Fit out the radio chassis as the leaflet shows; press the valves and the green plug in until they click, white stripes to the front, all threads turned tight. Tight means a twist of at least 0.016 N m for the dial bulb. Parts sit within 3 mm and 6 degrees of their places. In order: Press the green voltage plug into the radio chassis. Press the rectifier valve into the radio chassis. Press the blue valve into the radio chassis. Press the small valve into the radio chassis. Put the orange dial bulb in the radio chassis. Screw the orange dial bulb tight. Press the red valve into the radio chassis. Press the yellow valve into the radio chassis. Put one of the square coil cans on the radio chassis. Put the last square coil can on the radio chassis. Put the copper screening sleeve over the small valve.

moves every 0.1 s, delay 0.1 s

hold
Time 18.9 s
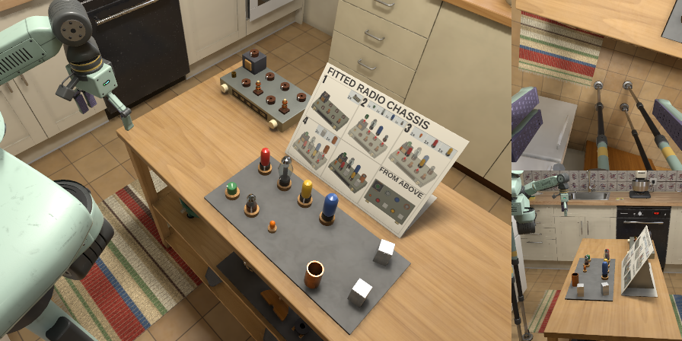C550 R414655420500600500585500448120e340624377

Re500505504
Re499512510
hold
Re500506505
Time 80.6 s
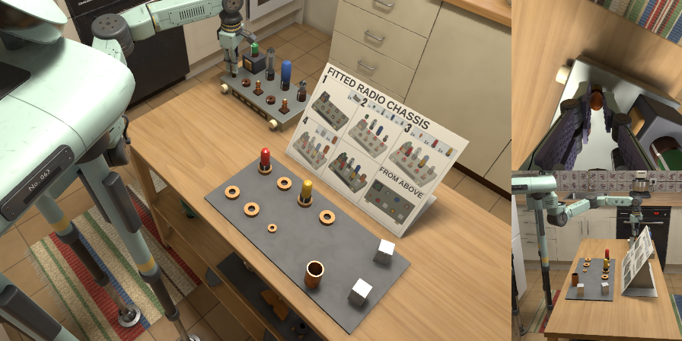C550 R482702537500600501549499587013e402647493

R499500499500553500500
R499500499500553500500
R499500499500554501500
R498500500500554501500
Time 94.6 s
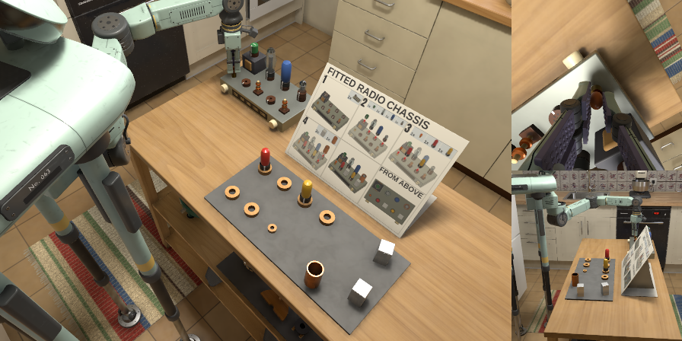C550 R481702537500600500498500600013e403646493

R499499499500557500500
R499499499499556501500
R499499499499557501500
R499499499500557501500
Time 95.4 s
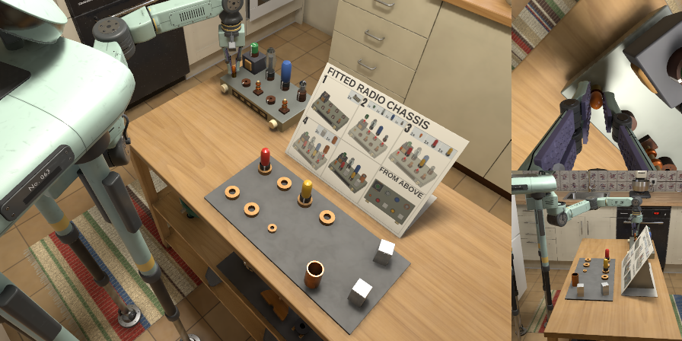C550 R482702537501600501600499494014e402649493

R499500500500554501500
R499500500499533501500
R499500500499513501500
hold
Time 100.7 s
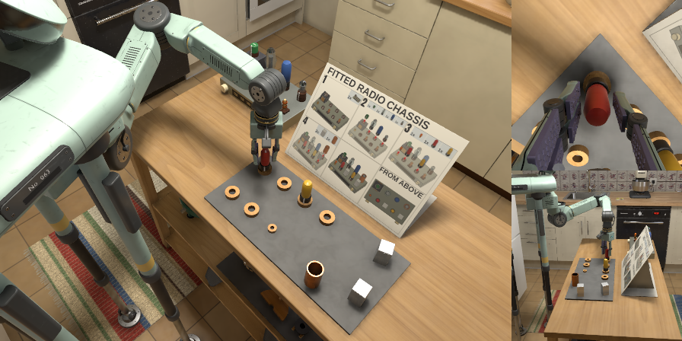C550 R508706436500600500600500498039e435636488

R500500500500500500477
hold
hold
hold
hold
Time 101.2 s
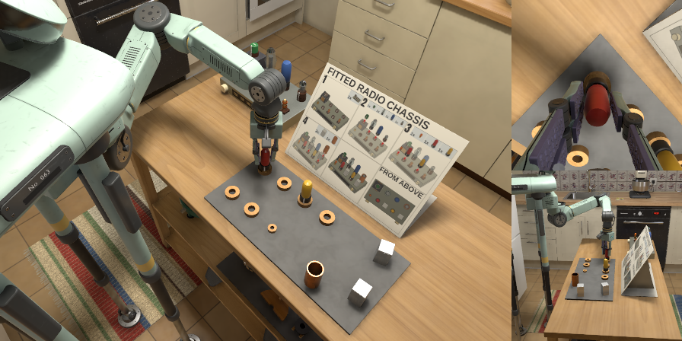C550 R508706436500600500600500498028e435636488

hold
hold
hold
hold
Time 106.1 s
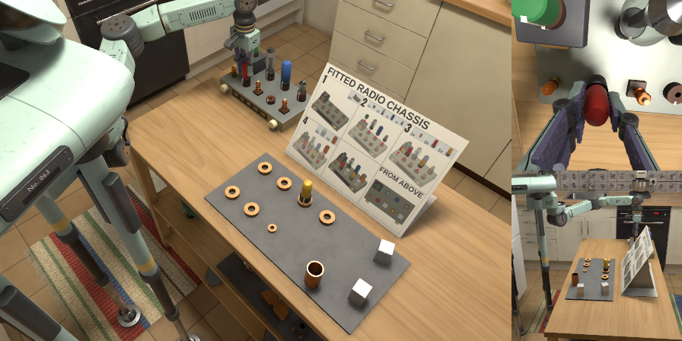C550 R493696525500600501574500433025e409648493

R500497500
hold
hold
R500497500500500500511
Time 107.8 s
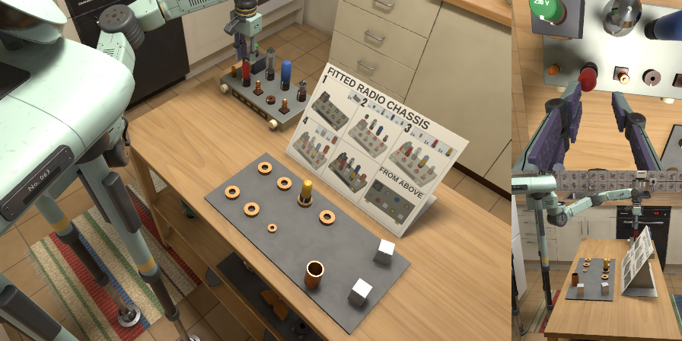C550 R495680519500600500576500435036e411639492

R519503446499495500500
R519504447499495500500
R519504445499496500500
R519504446500496500500
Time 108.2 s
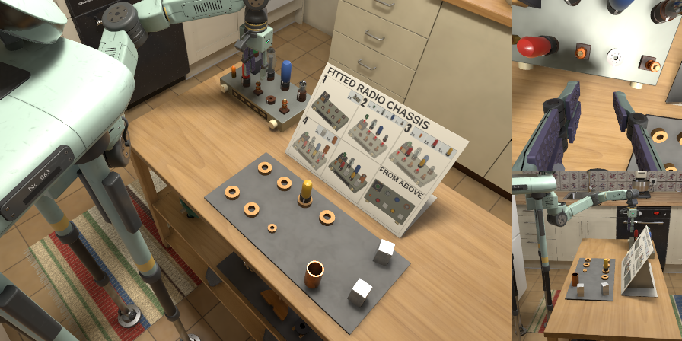C550 R502681498500600500580500440039e414638491

R519504446499495500500
R519505446499495500500
R518505447499496500500
R519504446499496500500
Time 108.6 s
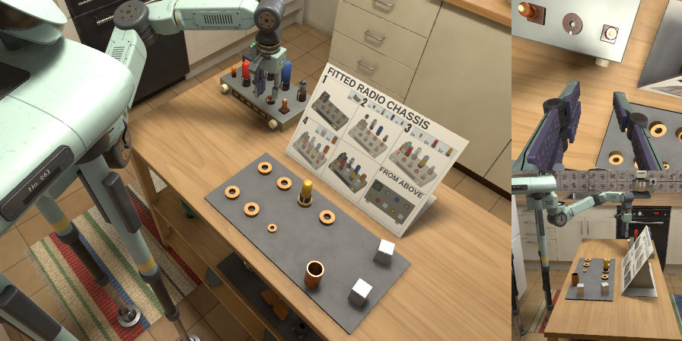C550 R511683475500600501584500445039e423636490

R519504446499495500500
R519504446500495500500
R519504447500496500500
R519504447499496500500
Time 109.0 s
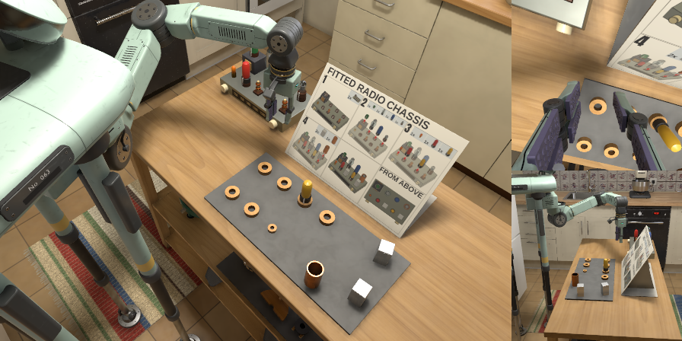C550 R519685452500600501587501451039e436634487

R519504446499495499500
R519504445500495499500
R518504447500496500500
R518504449499496500500
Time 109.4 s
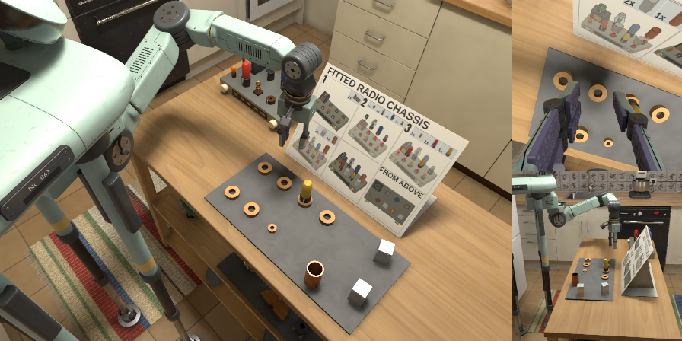C550 R527686429500600501590500457039e453631479

R516505454499496499500
R513506462500496499500
R508507476
R505508487
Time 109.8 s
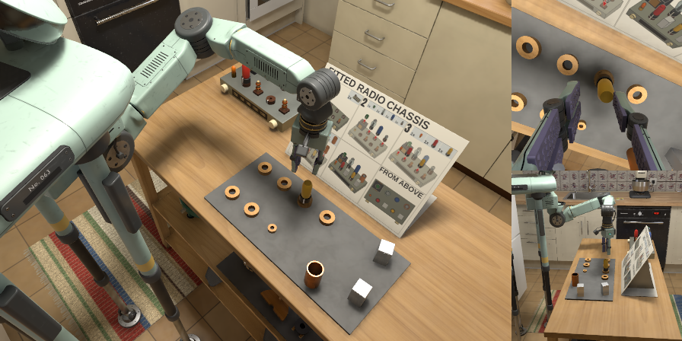C550 R534688410500600501593500463039e466630470

R502505496
hold
hold
hold
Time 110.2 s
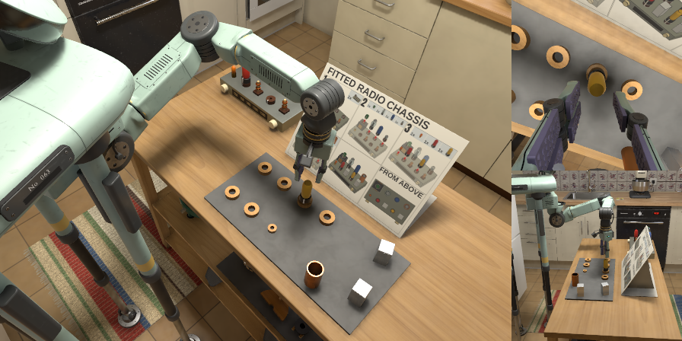C550 R535691407500600501593500463039e469631468

hold
R500506500
R500513500
R500522501
R500527501
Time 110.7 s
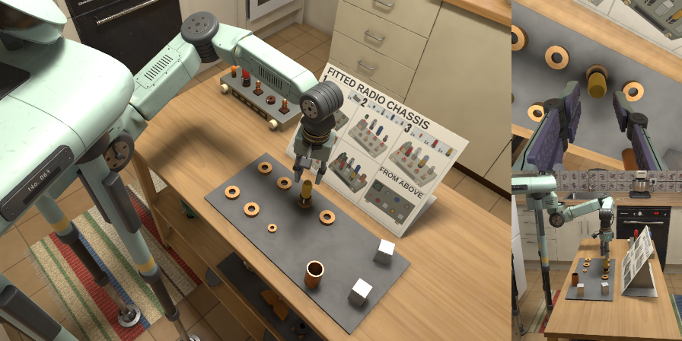C550 R535693407500600500593500463039e469632468

R500526500
R500522500
R500514500
R500509500
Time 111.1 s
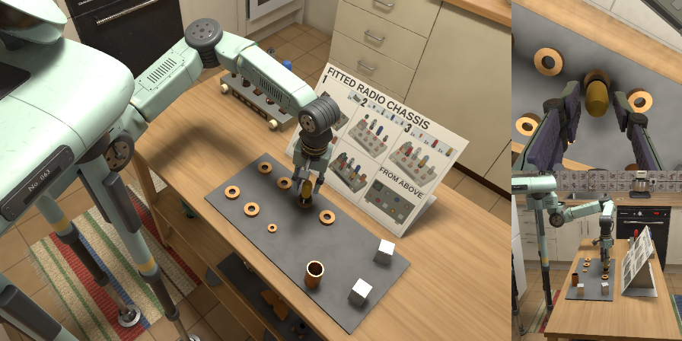C550 R535703407500600500593500463039e470637469

hold
R500501500
R500500500500500500477
hold
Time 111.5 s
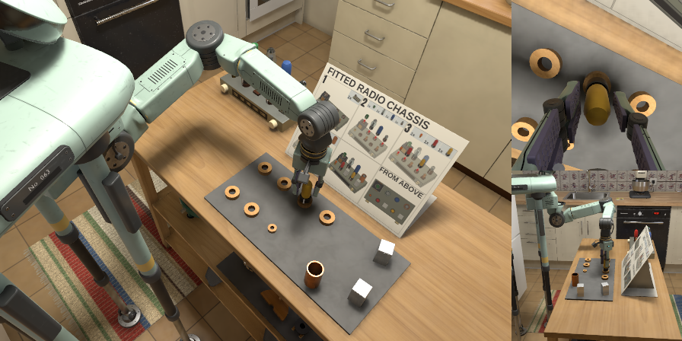C550 R535706407500600500593500463039e470638469

hold
hold
hold
hold
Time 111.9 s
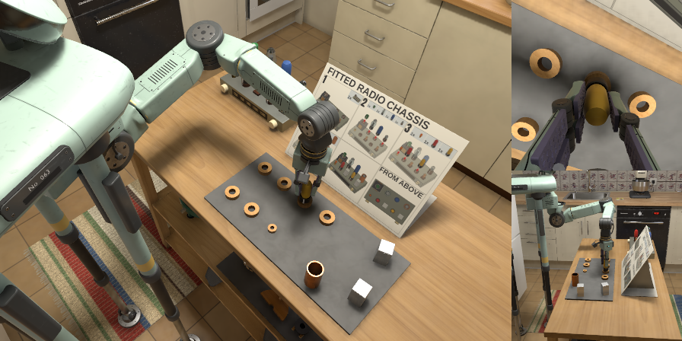C550 R535706407500600500593500463026e470638469

hold
hold
hold
hold
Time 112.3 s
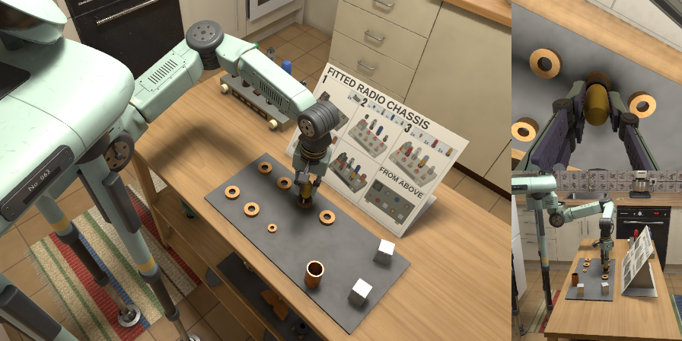C550 R535706407500600500593500463025e470638469

R500494500
R500486501
R499476504
R498469510500501500500
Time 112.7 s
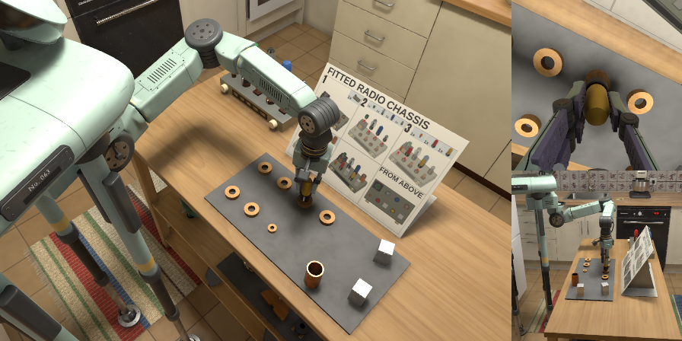C550 R535702407500600500593500463025e470637469

R495467523500503500500
R492469535500505501500
R490475544500506501500
R490482548500507500500
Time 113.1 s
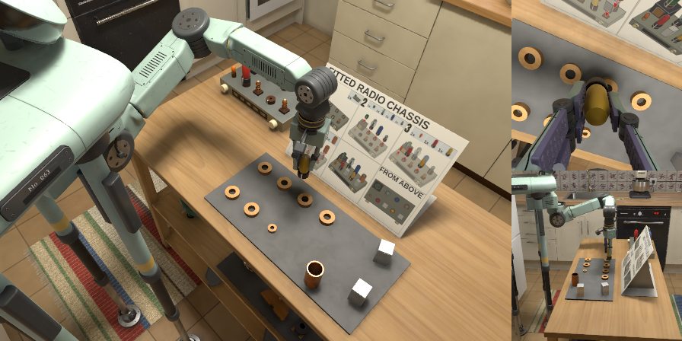C550 R533688418500600500591500458025e463632473

R489488550500507500500
R489491552500507501500
R489494552500507501500
R489496552501507500500
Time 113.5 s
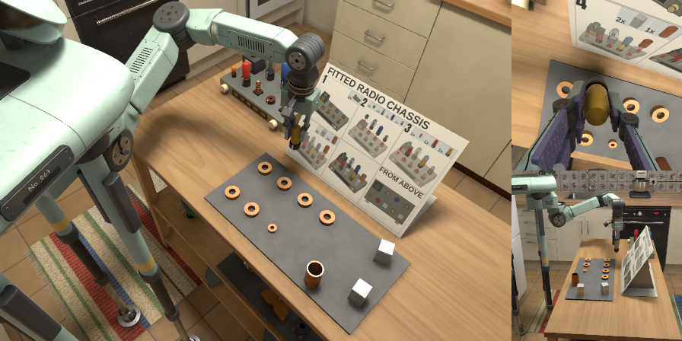C550 R528683439500600499586500449025e450632481

R488497553501507500500
R488497553501507500500
R489498552500507500500
R489498553500507500500
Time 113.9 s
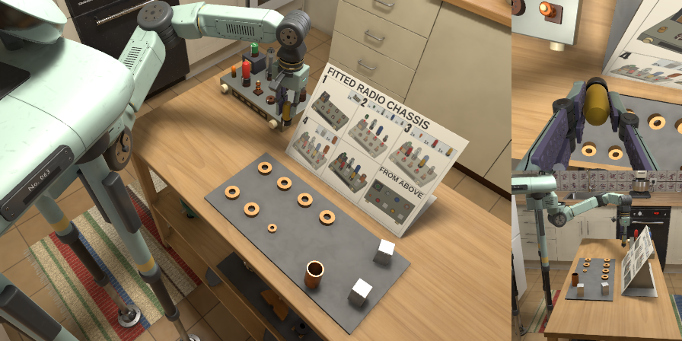C550 R523682462500600500580500440025e438635486

R489498551500507500500
R489498551501507500500
R488499552501507500500
R489502552501507500500
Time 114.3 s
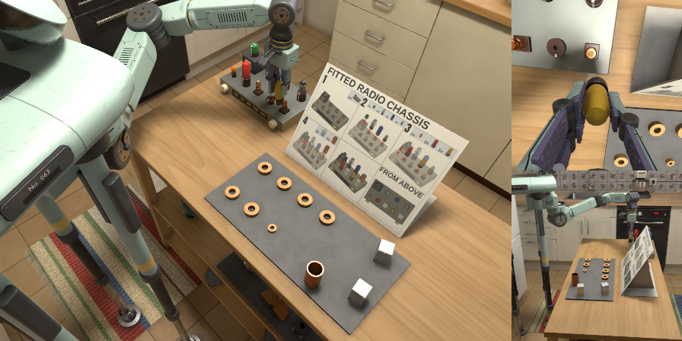C550 R518681484500600499573499432025e430637489

R490508544501506500500
R492514535501505500500
R495517522
R498516510
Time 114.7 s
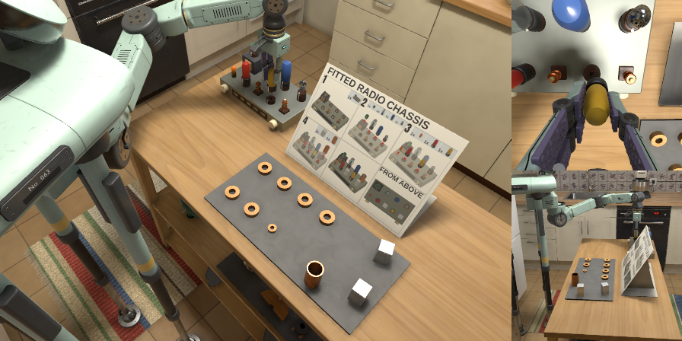C550 R514685501500600500568500426025e426641491

R500513502
R501509500
hold
R500501499
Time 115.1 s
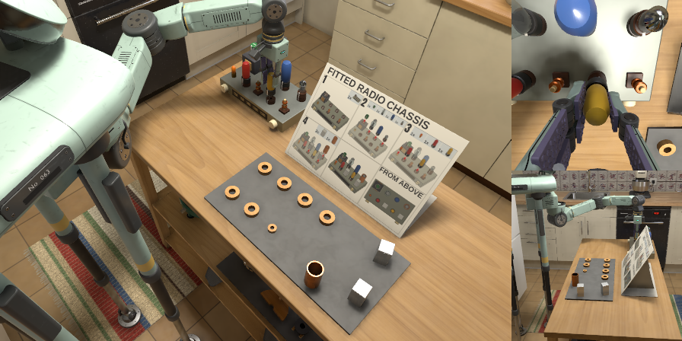C550 R513690502500600500568500426025e425643492

R500500499500501500500
R500500500
hold
hold
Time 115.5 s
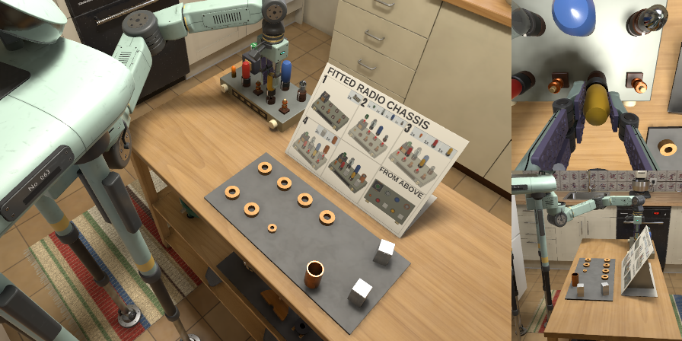C550 R513690502500600500567500426025e425644492

R500502500500499500500
R501504500
R501506500500499500500
R500507500
R500507500
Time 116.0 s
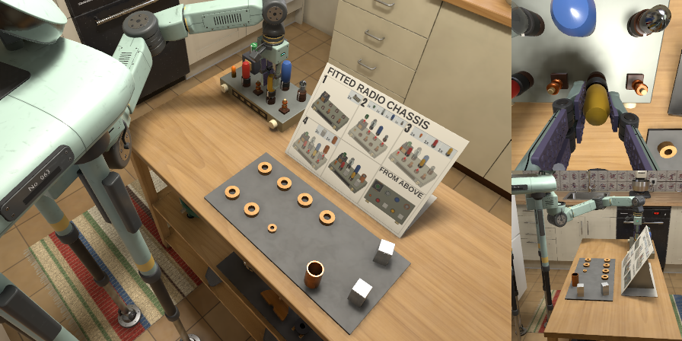C550 R514692502500600500568500427025e425644492

R500507500
R500509500
R500511500
R500513500
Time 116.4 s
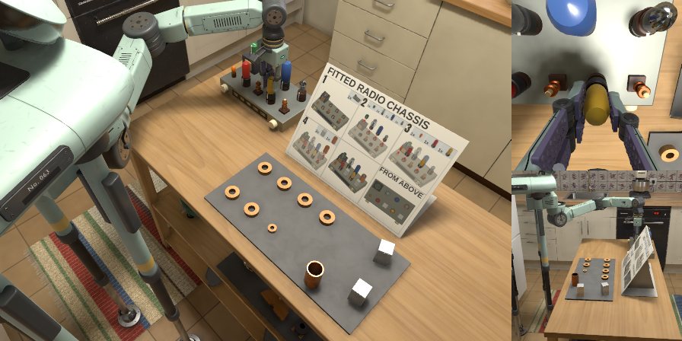C550 R514694502500600501568500427025e425645492

R500514500
R500514500
hold
R500507500
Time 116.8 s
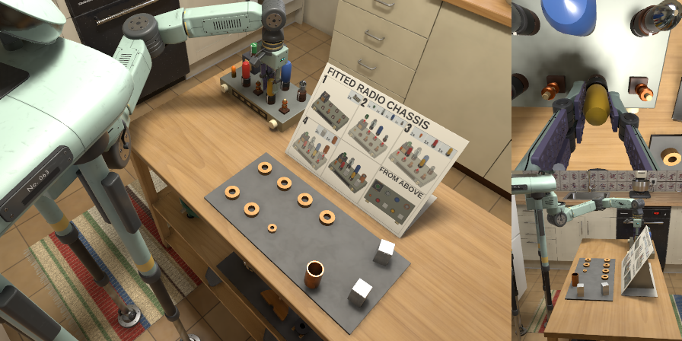C550 R514696502501600501568500427025e424646492

R500503500
R500500500
R500498500
R500497500
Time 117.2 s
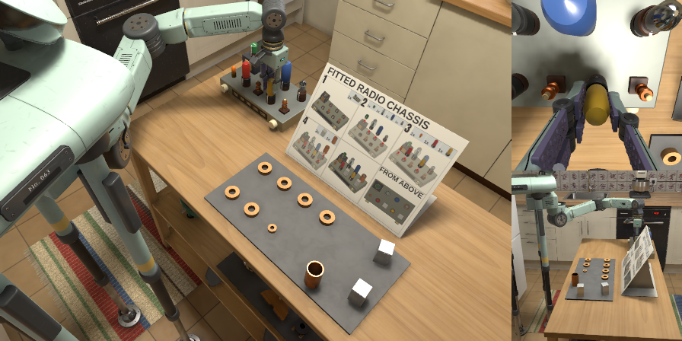C550 R514696502500600501568500427025e424646492

hold
hold
R500497500500500500511
hold
hold
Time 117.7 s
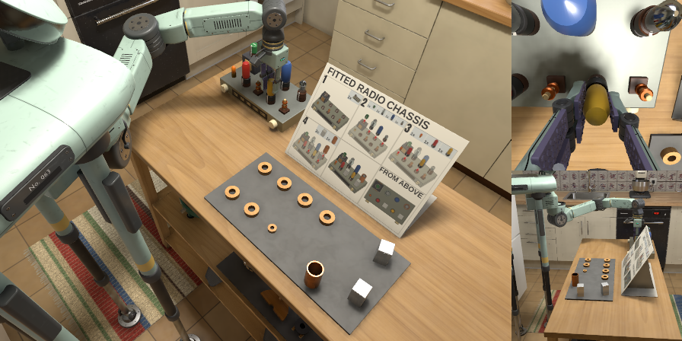C550 R514695502500600500568500427027e424646492

hold
hold
hold
R500494500
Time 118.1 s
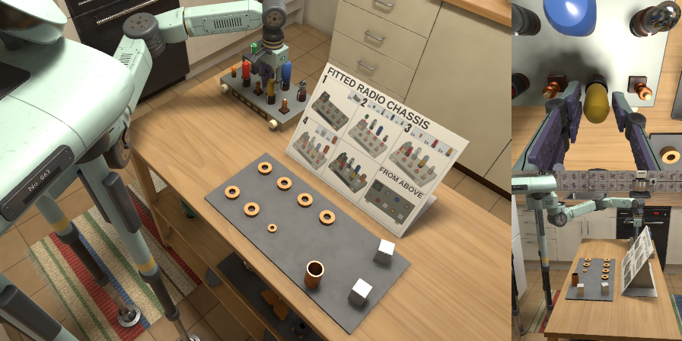C550 R514695502500600500568500427036e424646492

R500485500
R500472500
R501463498
R505461489
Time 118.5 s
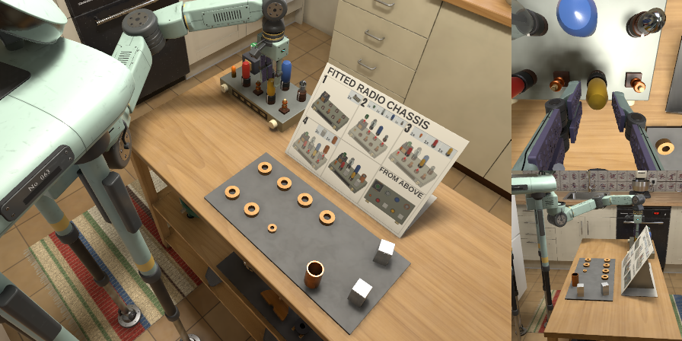C550 R514687502500600500568500427036e425643492

R510466480500498500510
R516476466500497500500
R521487455500497500500
R523496451500497501500
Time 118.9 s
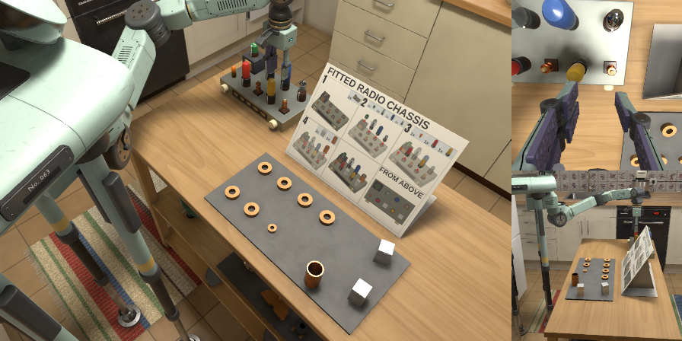C550 R519674491501600500570500429046e430635489

R523501450499496500500
R523506449499496500500
R524508449500496500500
R524509449500497500500
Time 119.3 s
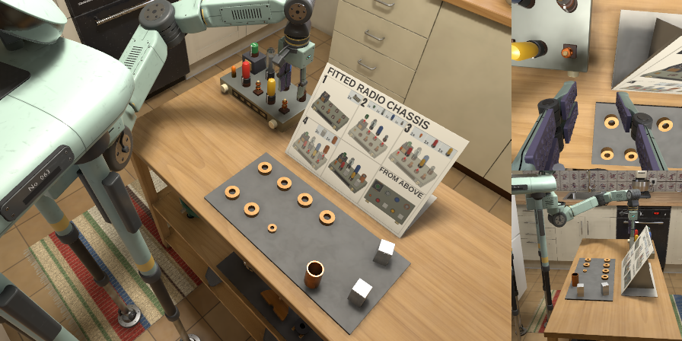C550 R529675470500600500574500433046e440633485

R523510451500497500500
R523510451499496499500
R524510449499496499500
R524510449500496500500
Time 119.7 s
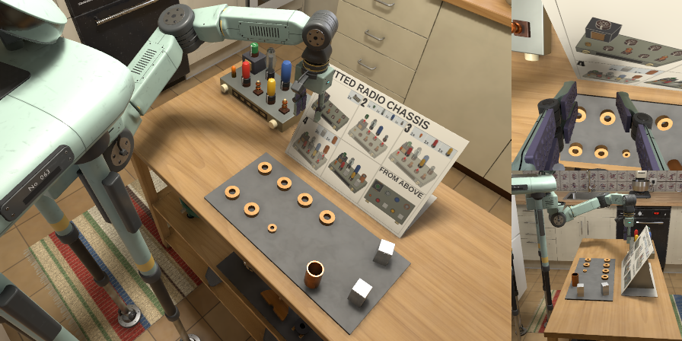C550 R539679450500600500577500437046e453633480

R524510450500496500500
R523510451500496499500
R522510451500497499500
R523510449500497500500
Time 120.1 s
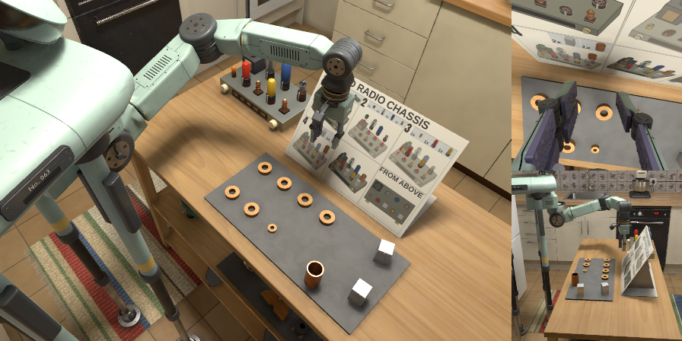C550 R549683428500600500581500441046e467634470

R524510451499497500500
R524509451499496499500
R523510451500496499500
R523510450500497499500
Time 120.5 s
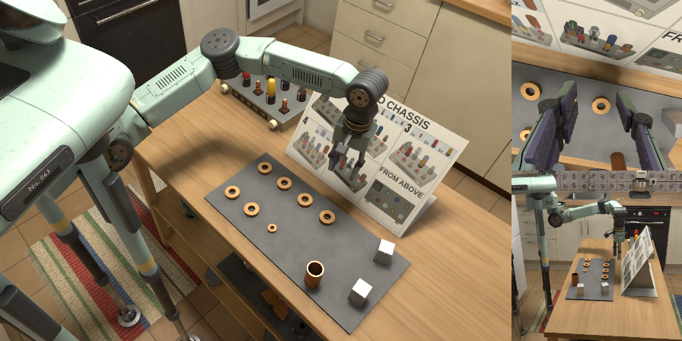C550 R559687407500600500584500446046e481636456

R523510450500497499500
R523510450500496499500
R523510451500496499500
R523510451500497499500
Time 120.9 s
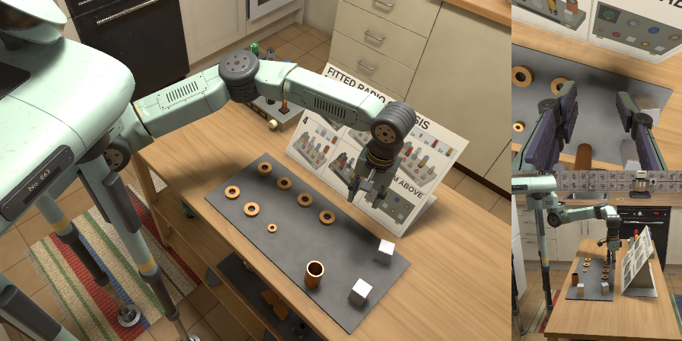C550 R569692386499600500587501450046e493639438

R523510451500497499500
R520509458500497499500
R516509467500497499500
R511510479
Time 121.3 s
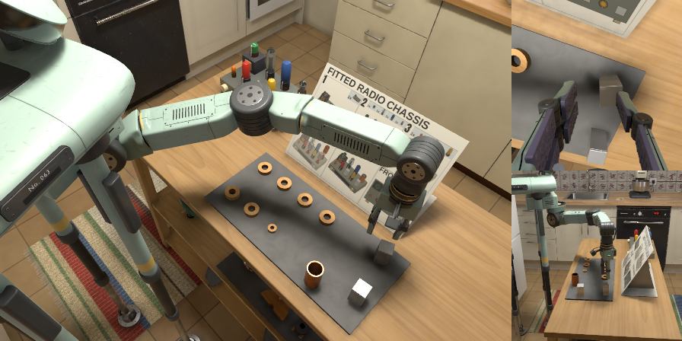C550 R578696368499600500589501454046e500643415

R506509490
R502506497
hold
hold
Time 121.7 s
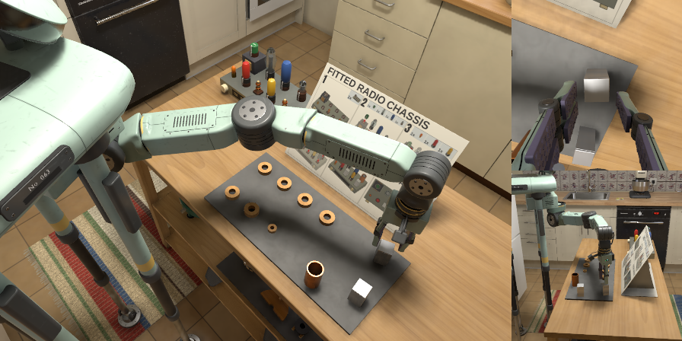C550 R580699363500600500589500455046e501646406

hold
R500507501500499500500
R500514501500498500500
R500521501
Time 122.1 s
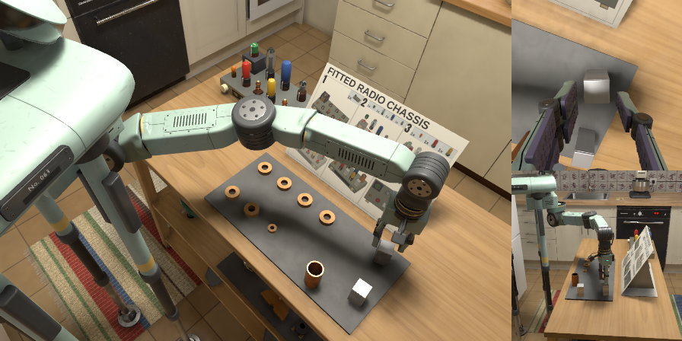C550 R580701363500600500590500456046e501646407

R500523500
R500519500
R500511499
R500504500
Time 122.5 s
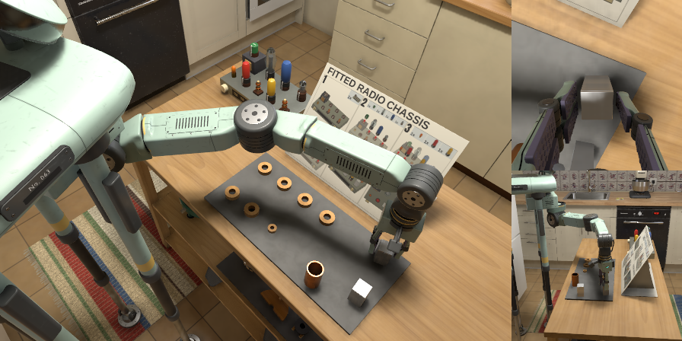C550 R580709364500600500590500457046e502650408

hold
hold
R500500500500500500476
hold
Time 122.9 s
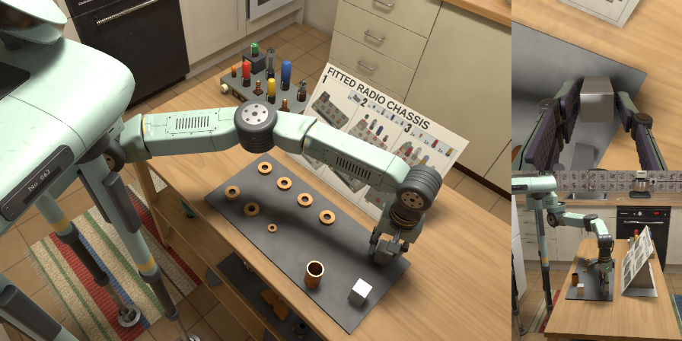C550 R580710364500600500590500456046e502651408

hold
hold
hold
hold
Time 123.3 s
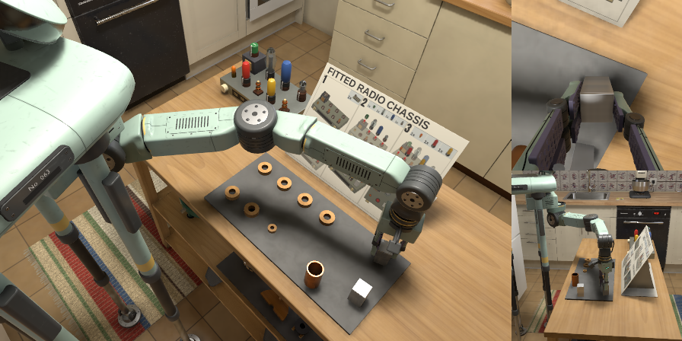C550 R580710364500600500590500457033e502651408

hold
hold
hold
hold
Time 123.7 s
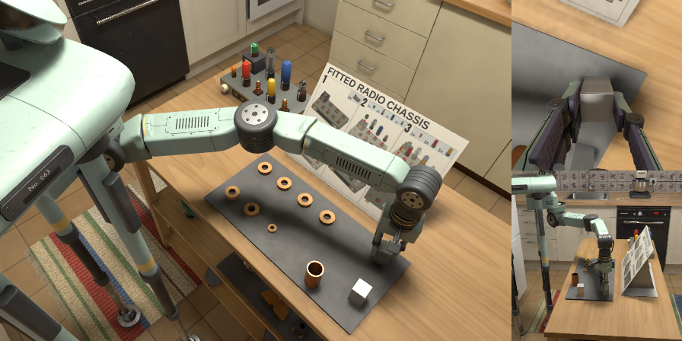C550 R580710364500600500590500457033e502651408

R500494500
R499486502
R494476512500497500500
R488470523500494500500
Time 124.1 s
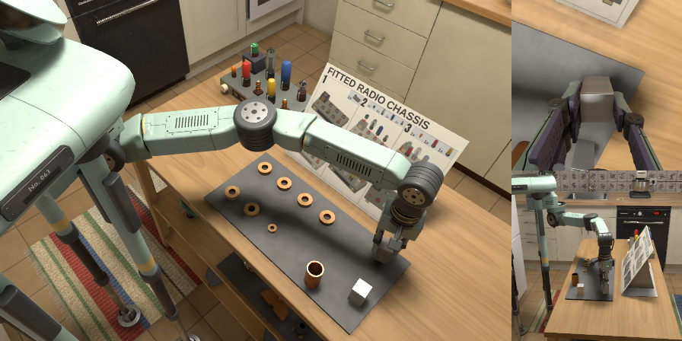C550 R580706364500600500590500457033e501649408

R483471535499492500500
R479475542499491501500
R477481547500490501500
R476485547500489501500
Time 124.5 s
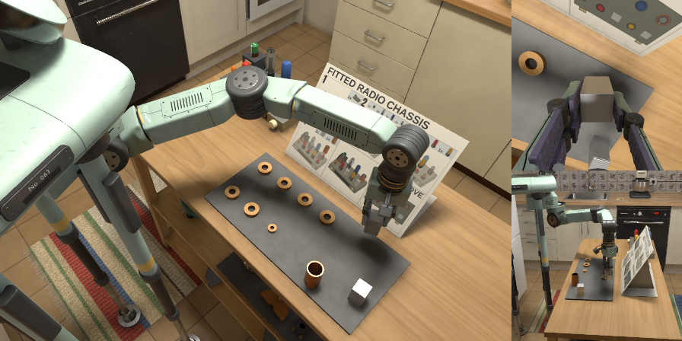C550 R572694379501600500595499468033e497642426

R476486549500489501500e477485547
R476487548500489502500e475485542
R476487549500489501500
R476487549500489501500
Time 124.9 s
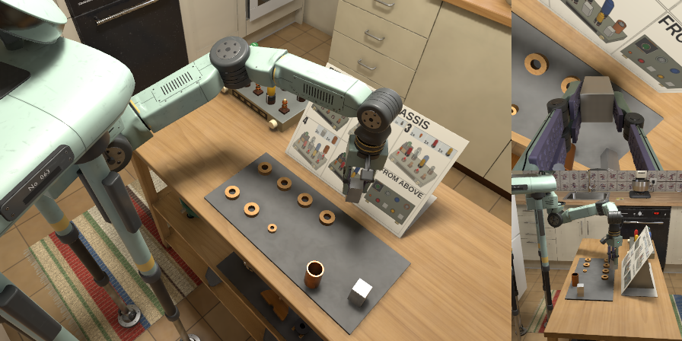C550 R562689399501600500599499483033e488635446

R476487550500489501500
R476487549500489501500
R476487549500489501500
R475487548500489501500
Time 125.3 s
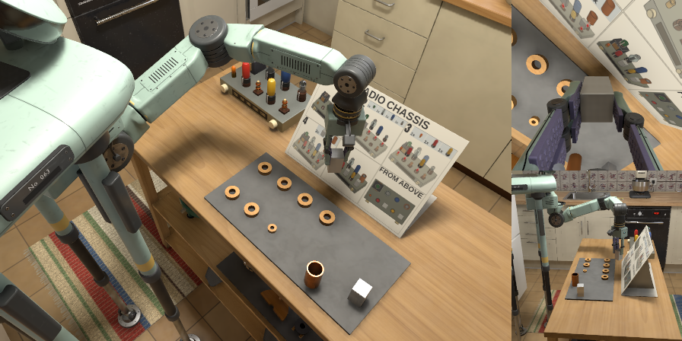C550 R552683419501600500600499499033e475631462

R476487548500489501500
R476487548500489501500
R476487548500489501500
R476487547500489500500
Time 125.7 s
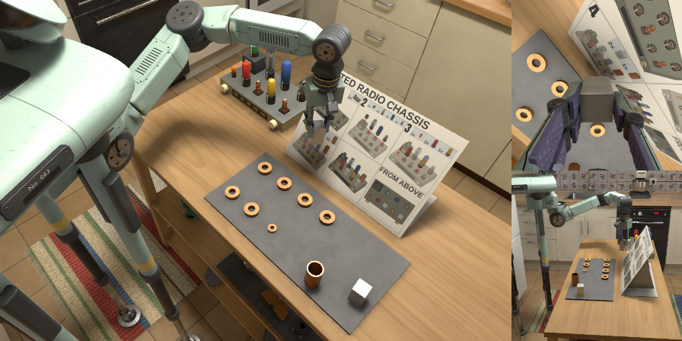C550 R541678439500600500599500515033e460628473

R477488548501489500500
R477488548500490501500
R476488549500489501500
R476488548500489500500
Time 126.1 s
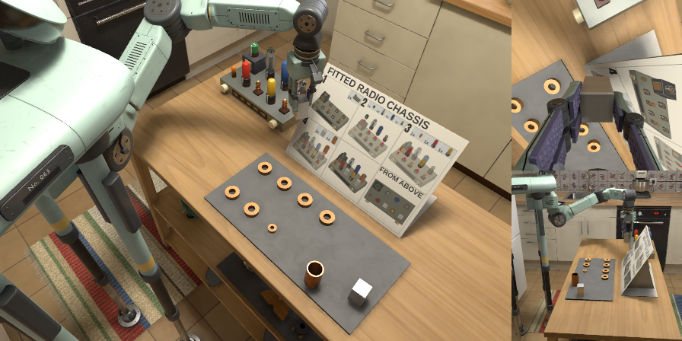C550 R531672460500600499595500530033e446626480

R476489547501489500500
R476491548501489501500
R476493549500489501500
R476495548500489500500
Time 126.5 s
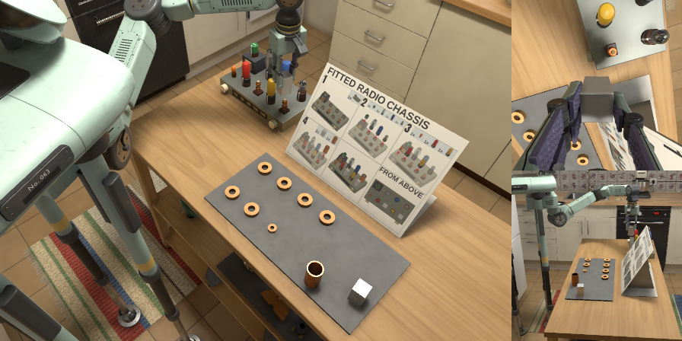C550 R521668480500600500589500545033e433624484

R475499550501489500500
R476503548501490500500
R477510547500490500500
R479517543500490500500
